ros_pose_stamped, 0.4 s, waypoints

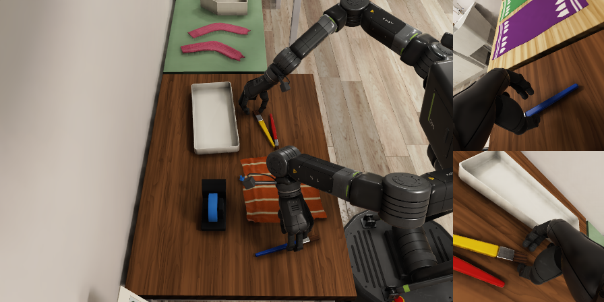R 607 -302 16, 0 0 -100, 100 1 -1, 31, tips 15 24 124, 23 70 125, 6 70 125, -10 40 66, -21 39 60. L 565 249 47, 0 0 -100, 25 -97 0, 36, tips 15 -21 124, 23 -73 125, 7 -72 125, -10 -41 66, -21 -39 60. Base. Camera 746 868 1078, -2 -68 -74, -100 4 -1
right_pose: {position: {x: 0.6067, y: -0.3018, z: 0.0162}, orientation: {x: -0.705, y: -0.709, z: 0.003, w: 0.001}}
right_gripper: {position: 0.0310}
right_thumb: {thumb_x: 0.0149, thumb_y: 0.0240, thumb_z: 0.1240}
right_index: {index_x: 0.0235, index_y: 0.0702, index_z: 0.1252}
right_middle: {middle_x: 0.0064, middle_y: 0.0698, middle_z: 0.1250}
right_ring: {ring_x: -0.0098, ring_y: 0.0400, ring_z: 0.0662}
right_little: {little_x: -0.0212, little_y: 0.0393, little_z: 0.0598}
left_pose: {position: {x: 0.5651, y: 0.2491, z: 0.0471}, orientation: {x: 0.992, y: 0.125, z: -0.001, w: 0.001}}
left_gripper: {position: 0.0364}
left_thumb: {thumb_x: 0.0146, thumb_y: -0.0212, thumb_z: 0.1241}
left_index: {index_x: 0.0234, index_y: -0.0728, index_z: 0.1249}
left_middle: {middle_x: 0.0067, middle_y: -0.0724, middle_z: 0.1252}
left_ring: {ring_x: -0.0099, ring_y: -0.0405, ring_z: 0.0658}
left_little: {little_x: -0.0214, little_y: -0.0387, little_z: 0.0598}
base: {forward: 0.0000, left: 0.0000, turn_left: 0.000}

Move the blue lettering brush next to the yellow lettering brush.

right_pose: {position: {x: 0.6171, y: -0.2957, z: 0.0346}, orientation: {x: -0.705, y: -0.709, z: 0.002, w: 0.000}}
right_gripper: {position: 0.0312}
right_thumb: {thumb_x: 0.0151, thumb_y: 0.0246, thumb_z: 0.1240}
right_index: {index_x: 0.0235, index_y: 0.0700, index_z: 0.1253}
right_middle: {middle_x: 0.0064, middle_y: 0.0705, middle_z: 0.1250}
right_ring: {ring_x: -0.0099, ring_y: 0.0401, ring_z: 0.0665}
right_little: {little_x: -0.0209, little_y: 0.0393, little_z: 0.0600}
left_pose: {position: {x: 0.5653, y: 0.2492, z: 0.0470}, orientation: {x: 0.992, y: 0.125, z: -0.002, w: 0.000}}
left_gripper: {position: 0.0361}
left_thumb: {thumb_x: 0.0147, thumb_y: -0.0210, thumb_z: 0.1242}
left_middle: {middle_x: 0.0067, middle_y: -0.0725, middle_z: 0.1251}
left_ring: {ring_x: -0.0100, ring_y: -0.0406, ring_z: 0.0653}
left_little: {little_x: -0.0210, little_y: -0.0392, little_z: 0.0594}
base: {forward: 0.0000, left: -0.0001, turn_left: 0.000}
